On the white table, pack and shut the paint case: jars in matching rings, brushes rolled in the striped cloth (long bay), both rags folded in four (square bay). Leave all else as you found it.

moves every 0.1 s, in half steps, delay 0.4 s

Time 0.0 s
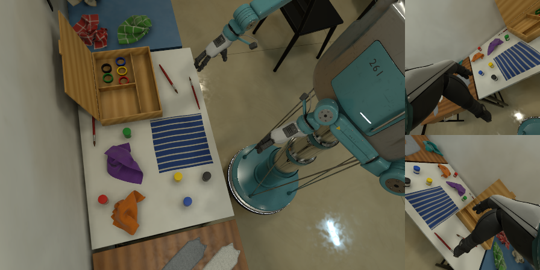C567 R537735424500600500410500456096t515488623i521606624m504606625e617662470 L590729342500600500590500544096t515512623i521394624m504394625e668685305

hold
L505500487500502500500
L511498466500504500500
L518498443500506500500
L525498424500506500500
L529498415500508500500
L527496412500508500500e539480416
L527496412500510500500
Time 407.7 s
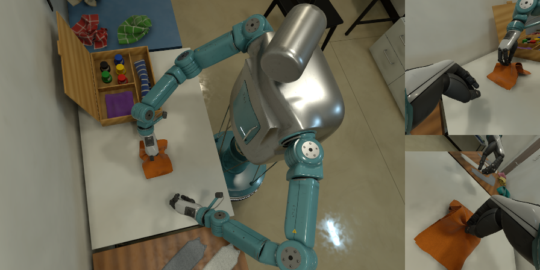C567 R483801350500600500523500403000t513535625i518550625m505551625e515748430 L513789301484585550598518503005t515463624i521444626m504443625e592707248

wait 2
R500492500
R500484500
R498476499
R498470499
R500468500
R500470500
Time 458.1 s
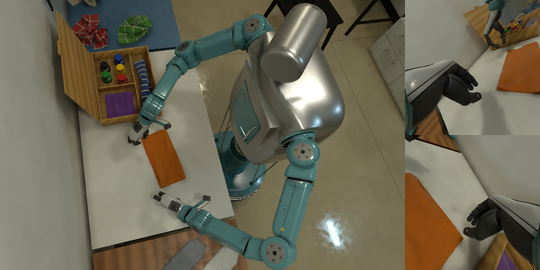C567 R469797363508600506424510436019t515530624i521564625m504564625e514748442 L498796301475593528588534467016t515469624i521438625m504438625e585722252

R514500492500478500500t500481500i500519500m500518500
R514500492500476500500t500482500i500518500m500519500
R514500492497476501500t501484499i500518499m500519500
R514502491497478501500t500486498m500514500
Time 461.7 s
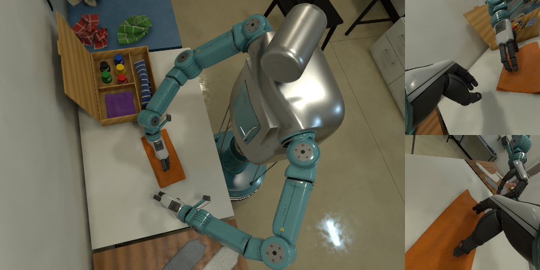C567 R492810349500600500540500408096t515488623i521606624m504606625e515748429 L498796301475593528588534467016t515469624i521438625m504438625e585722252

hold
R500502500498500499500
R500506500496500499500
R501508503494500498500
R501508503
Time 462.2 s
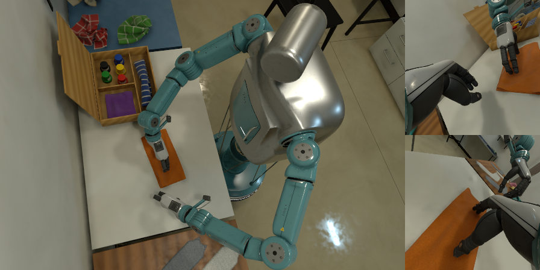C567 R492811348500600500540500408096t515488623i521606624m504606625e516748428 L498796301475593528588534467016t515469624i521438625m504438625e585722252

R499504502498498499500
hold
R501500498
hold
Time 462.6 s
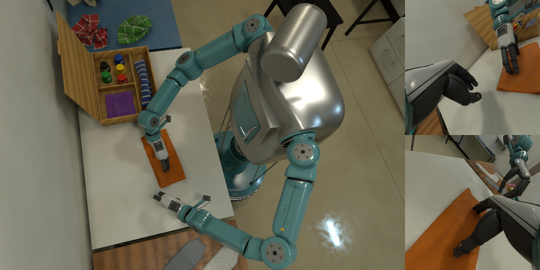C567 R492812349501600497540497408096t515488623i521606624m504606625e516749429 L498796301475593528588534467016t515469624i521438625m504438625e585722252

hold
R500502500
R500504500
R500508500
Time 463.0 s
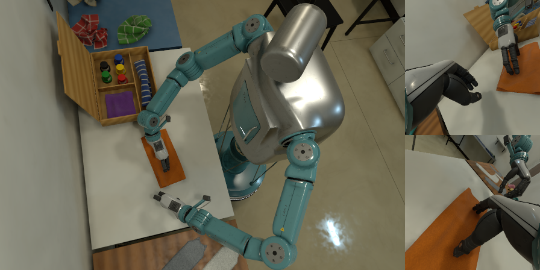C567 R492812348501600497541497409096t515488623i521606624m504606625e516749428 L498796301475593528588534467016t515469624i521438625m504438625e585722252

R500508500
R500508500
hold
R499508502
Rt500502501
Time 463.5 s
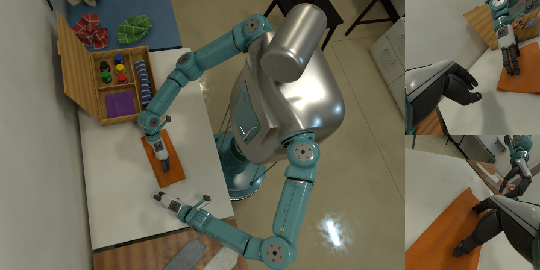C567 R492813348501600497540497409096t515487623i521606624m504606625e517749428 L498796301475593528588534467016t515469624i521438625m504438625e585722252

hold
hold
Rt499502500
hold
hold
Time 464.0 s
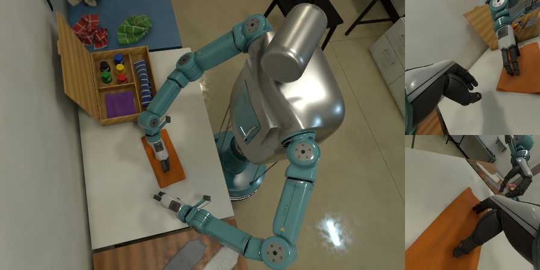C567 R492813348501600497540497409096t516487623i521606624m504606625e517749428 L498796301475593528588534467016t515469624i521438625m504438625e585722252

R501506503t499502501
Rt499508502i500495501m500494500
Rt499514502i500489501m500489500
R499508502i500488501m500488500
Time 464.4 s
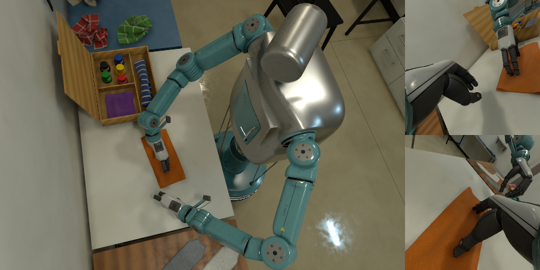C567 R492813348501600497540497409096t516488622i521606624m504606625e517749428 L498796301475593528588534467016t515469624i521438625m504438625e585722252

Rt500513501i500488500m500487500
R502508501t500515501i500488500m500488500
Rt500514500i500489500m500488500
R504506501t501514500i500495500m500495500
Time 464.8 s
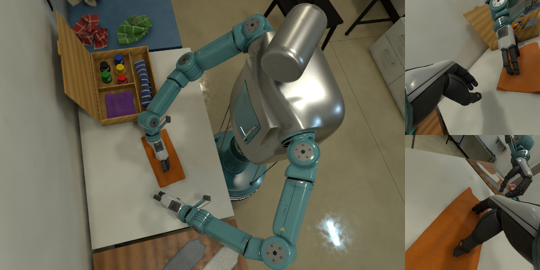C567 R492813348500600498540498409088t515493624i521596625m504598625e517749428 L498796301475593528588534467016t515469624i521438625m504438625e585722252

Rt501508500i500496500m500495500
Rt501507501m500497500
Rm500499500
Rt501514500i500493500m500497500
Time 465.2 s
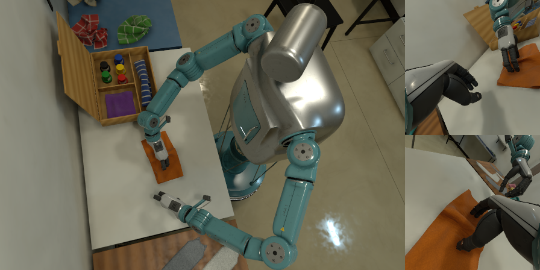C567 R492813348500600498540498409069t514502624i521584625m504586625e516749428 L498796301475593528588534467016t515469624i521438625m504438625e585722252

Rt502522499i500489499m500495499
Rt502524498i500488499m500494499
R502506501t502517498i500491499m500493499
Rt501508499m500494500
